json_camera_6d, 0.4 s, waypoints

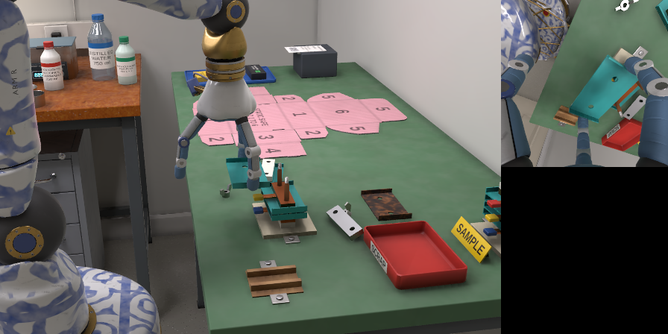R -35 1 1052, 2 92 39, 99 -7 13, 122, tips 0 -77 147, 58 31 149, -57 30 149. Base. Camera 1362, -2 -92 -38
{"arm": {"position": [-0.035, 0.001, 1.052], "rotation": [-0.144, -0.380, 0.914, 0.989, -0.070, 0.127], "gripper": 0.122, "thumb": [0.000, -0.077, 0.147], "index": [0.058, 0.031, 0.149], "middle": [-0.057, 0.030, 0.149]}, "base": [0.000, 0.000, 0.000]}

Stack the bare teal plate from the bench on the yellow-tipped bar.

{"arm": {"position": [0.024, -0.016, 1.063], "rotation": [-0.139, -0.379, 0.915, 0.990, -0.066, 0.123], "gripper": 0.107, "thumb": [0.000, -0.078, 0.147], "index": [0.043, 0.028, 0.150], "middle": [-0.041, 0.026, 0.150]}, "base": [0.000, 0.000, 0.001]}
